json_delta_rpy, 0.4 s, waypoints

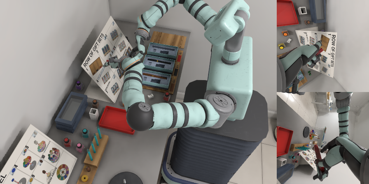R 468 3 308, 56 56 -61, -62 77 14, 15, tips 13 20 104, 13 59 105, 5 36 61. L 564 10 336, 65 -75 13, -26 -6 96, 0, tips 45 -84 65, 19 -39 47, 4 -38 45. Base. Camera 208 791 1142, 16 -59 -79, -96 -27 0

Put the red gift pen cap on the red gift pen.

{"right": {"position": {"x": -13.0, "y": -12.8, "z": 13.3}, "rotation": {"roll": 0.0, "pitch": 0.1, "yaw": 0.0}, "thumb": {"thumb_x": 0.2, "thumb_y": -0.5, "thumb_z": 0.0}, "index": {"index_x": 0.0, "index_y": 0.3, "index_z": -0.2}, "middle": {"middle_x": -0.4, "middle_y": 0.3, "middle_z": 1.4}}, "left": {"position": {"x": -0.5, "y": -0.6, "z": 0.3}, "thumb": {"thumb_x": 0.3, "thumb_y": 0.4, "thumb_z": 0.2}, "index": {"index_x": 0.2, "index_y": -2.5, "index_z": -0.1}, "middle": {"middle_x": 0.0, "middle_y": -3.0, "middle_z": -1.1}}, "base": {"forward": -0.1, "left": -0.1, "turn_left": 0.0}}
